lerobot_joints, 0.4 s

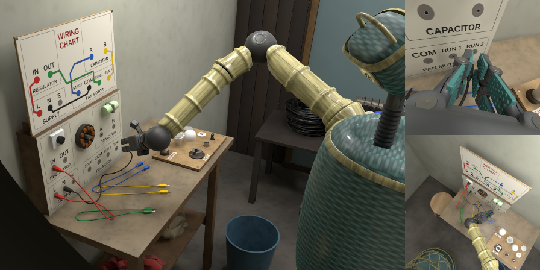R joints 116 20 47 102 44 69 128, 909 -87 123, 82 -27 -51, -38 -92 -12, 11. Torso joints 570. Camera 16 937 907, 43 -77 -48, -86 -51 5
{"j1.pos": 115.6, "j2.pos": 20.1, "j3.pos": 46.9, "j4.pos": 102.5, "j5.pos": 43.6, "j6.pos": 68.7, "j7.pos": 128.0, "grip.pos": 10, "t1.pos": 569.7}

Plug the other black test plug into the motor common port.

{"j1.pos": 113.6, "j2.pos": 19.1, "j3.pos": 42.9, "j4.pos": 108.2, "j5.pos": 19.2, "j6.pos": 62.2, "j7.pos": 127.4, "grip.pos": 0, "t1.pos": 569.8}
